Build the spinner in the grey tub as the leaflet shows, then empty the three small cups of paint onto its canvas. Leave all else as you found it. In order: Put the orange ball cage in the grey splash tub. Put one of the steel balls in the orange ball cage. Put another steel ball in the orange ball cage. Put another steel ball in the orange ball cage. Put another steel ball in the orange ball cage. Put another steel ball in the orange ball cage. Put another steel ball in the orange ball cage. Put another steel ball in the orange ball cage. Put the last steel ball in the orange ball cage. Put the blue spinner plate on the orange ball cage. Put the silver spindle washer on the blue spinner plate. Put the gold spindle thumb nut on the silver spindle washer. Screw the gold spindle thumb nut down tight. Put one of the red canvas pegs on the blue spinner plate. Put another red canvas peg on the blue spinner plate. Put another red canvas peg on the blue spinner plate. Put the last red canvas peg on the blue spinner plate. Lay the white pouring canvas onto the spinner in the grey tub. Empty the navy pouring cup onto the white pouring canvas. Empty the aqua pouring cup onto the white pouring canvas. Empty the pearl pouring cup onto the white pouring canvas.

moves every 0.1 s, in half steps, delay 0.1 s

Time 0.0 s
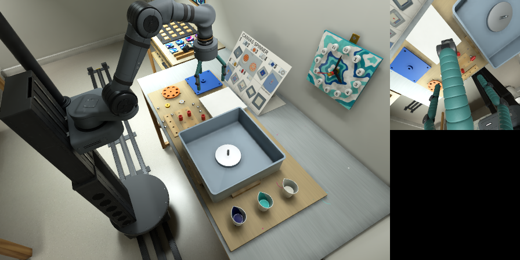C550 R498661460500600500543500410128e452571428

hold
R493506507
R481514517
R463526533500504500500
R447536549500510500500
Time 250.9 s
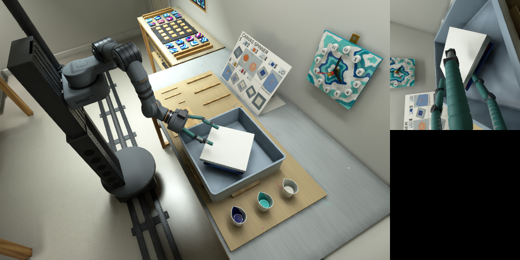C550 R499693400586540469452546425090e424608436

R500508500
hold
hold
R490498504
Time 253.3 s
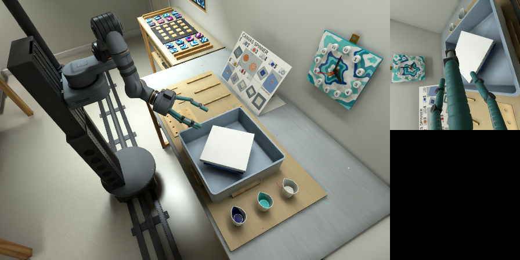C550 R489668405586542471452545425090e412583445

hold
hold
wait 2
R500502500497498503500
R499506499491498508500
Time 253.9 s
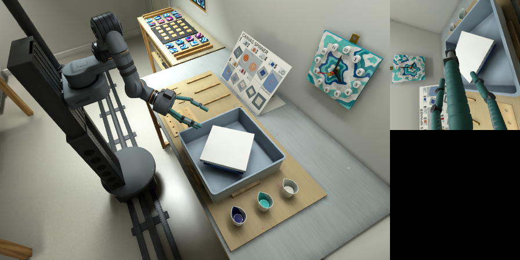C550 R489668404586542471452545425090e412583445

R499510496487496512500
R499512496482494516500
R498514494480494520500
R496516496476492524500e509488510
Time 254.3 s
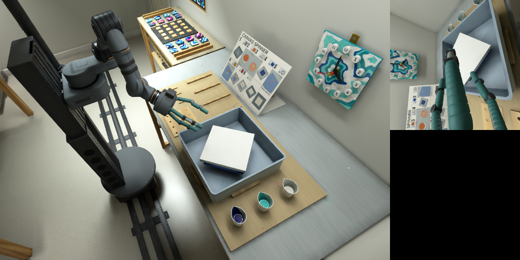C550 R488671404583547469451531418090e412582446

R492518497474488528500e508486509
R492520497473486532500e509488513
R489520499470482535500e507490517
R486522505469480538500e507488520
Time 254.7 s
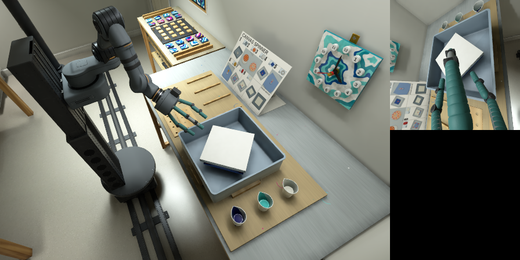C550 R487674403574558466456504410090e414580448

R483522507469476541500e509486516
R480520510471472542500e504484520
R479520516472468544500e504486523
R476518524473466545500e507484523
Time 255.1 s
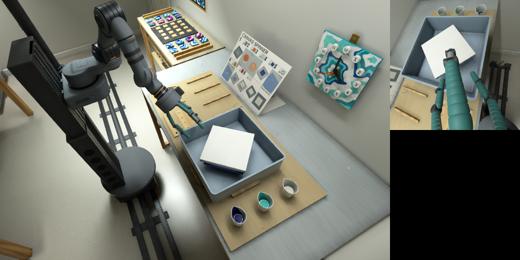C550 R483679405562571465478473406090e415577452

R471516528476462548500e506486524
R471514534479458548500e504484526
R471510539483456547500
R468510545488454543500
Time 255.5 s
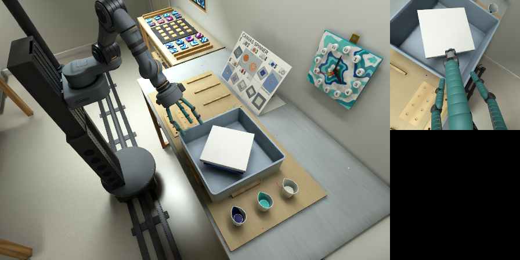C550 R477682411545583467518456412090e417574457

R466506549492450542500e499488520
R466502552493450541500e499488523
R470500559498450537500e502490520
R468498558501450534500e500490516
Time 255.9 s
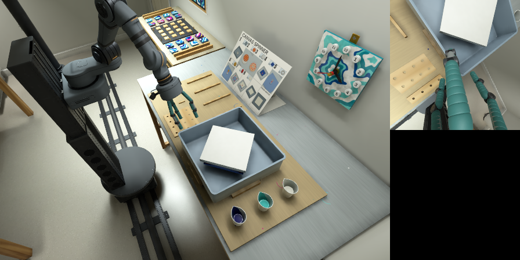C550 R470683422528593475561463430090e416571462

R468496558505452533500e499490514
R468492558507454529500e498490513
R471490558508456525500e497490511
R474490555510458520500e497492511
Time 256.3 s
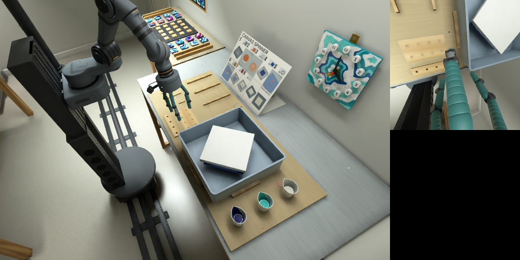C550 R463682435514598486588481456090e416569466

R477490550510462518500
R480490544510468515500
R484490539511472512500
R485492532508478509500
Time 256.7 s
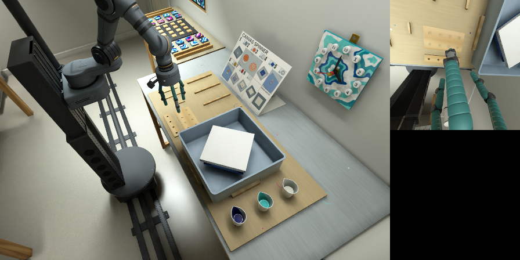C550 R458679446504600495598495481090e415567468

R489492523505482506500
R492494518504488504500
R495498510504494502500
hold
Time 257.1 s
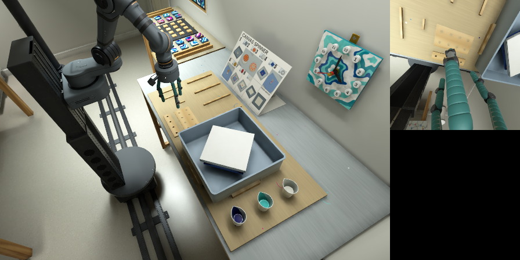C550 R456678451500600499600500493090e414566470

R500500497501500501500
hold
hold
B500499500
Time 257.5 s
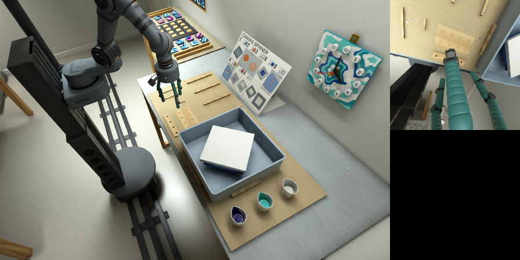C550 R456678450500600500600500493090e415566469

B500495500
B500489500
R501502499 B501481500
B501473500
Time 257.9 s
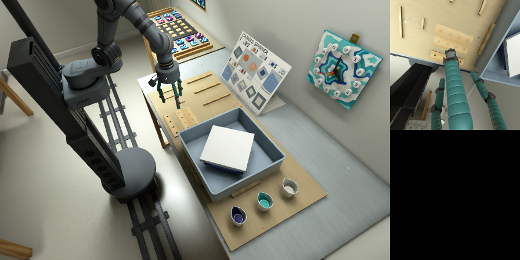C550 R457678448500600500600500493090e415566467

B500466500
B500460500
B501454500
B501448500
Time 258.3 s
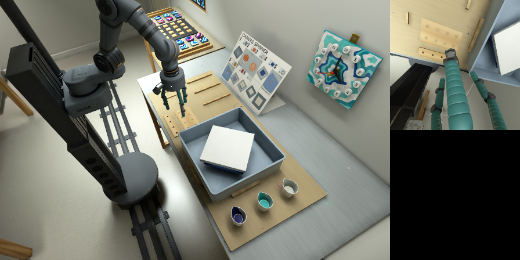C550 R463678434500600500600500493090e422566455

B501443500
B501439500
B501435500
B501432500
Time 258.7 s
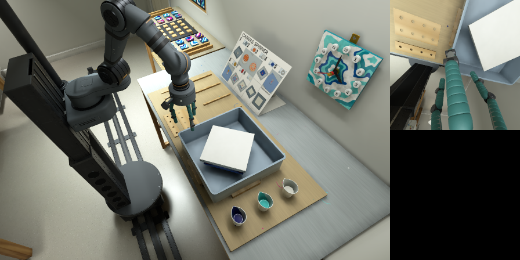C550 R475678411500600500600500493090e432566433

B501430500
B501428500
B501428500
B502428500
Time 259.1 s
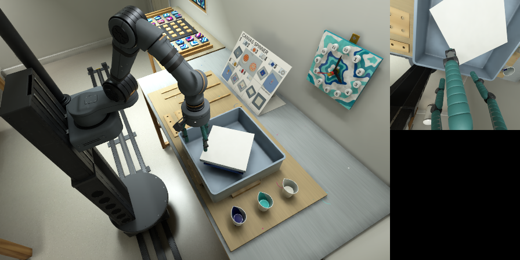C550 R488678384500600500600500493090e446566406

B502429500
B501431500
B501434500
B501437500
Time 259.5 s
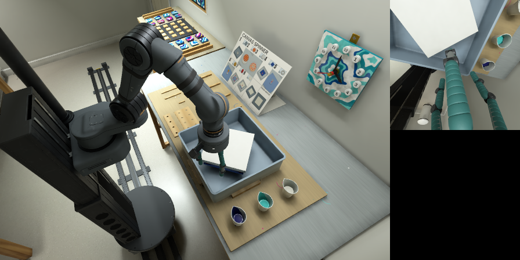C550 R502678356500600500600500493090e459566378

B501440500
B501445500
B501451500
B500457500
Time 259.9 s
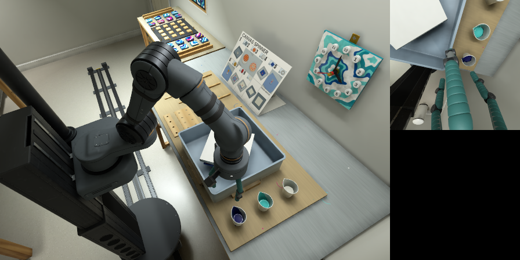C550 R513678333500600500600500493090e471566354

B500464500
B501471500
B501477500
B500484500
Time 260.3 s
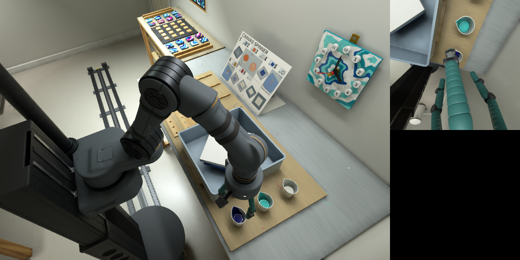C550 R520678320500600500600500493090e478566340

B500492500
hold
hold
hold
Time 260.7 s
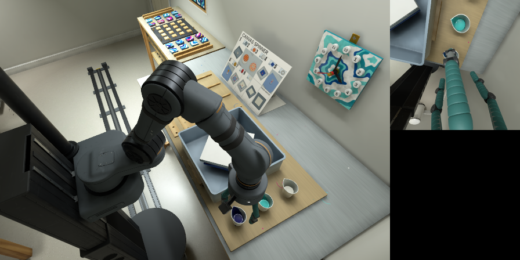C550 R521678317500600500600500493090e480566336

hold
R499504499500500500490
R500518503
R500536506500500500480
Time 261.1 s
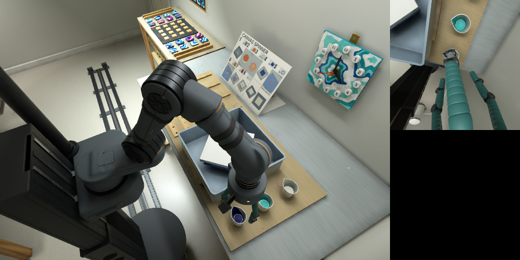C550 R521679318500600500600500493085e480566336

R498556504
R497570505
R497562505
R498542504
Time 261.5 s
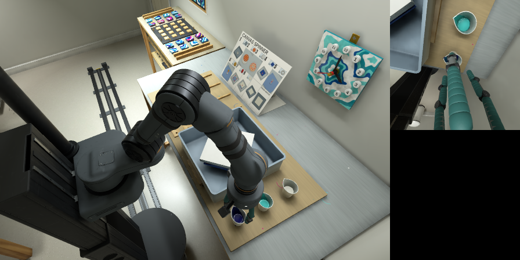C550 R520691319499600500600501493068e486571334

R499520501
hold
R500500500
hold
